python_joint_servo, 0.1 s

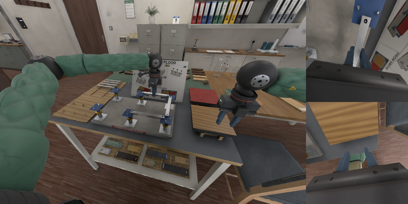R joints 101 62 -87 139 -77 94 -100, 499 -221 123, 0 0 -100, -3 -100 0, 42. L joints 100 43 -94 112 97 -90 -23, 710 130 92, 0 0 -100, 100 -3 0, 17. Torso joints 519. Base. Camera 146 17 453, 78 17 -60, 21 -98 0
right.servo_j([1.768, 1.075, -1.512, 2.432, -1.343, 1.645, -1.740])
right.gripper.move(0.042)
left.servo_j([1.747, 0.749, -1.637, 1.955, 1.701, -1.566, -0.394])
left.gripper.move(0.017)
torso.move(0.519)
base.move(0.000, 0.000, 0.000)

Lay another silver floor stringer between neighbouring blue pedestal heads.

left.servo_j([1.746, 0.749, -1.638, 1.956, 1.699, -1.566, -0.393])
left.gripper.move(0.032)
